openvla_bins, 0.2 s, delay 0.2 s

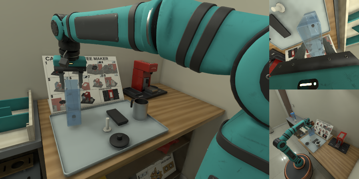R -264 -19 581, -18 84 51, -91 6 -42, 55. Camera 1250, 9 -93 -34

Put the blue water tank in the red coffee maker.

155 112 149 129 124 128 106
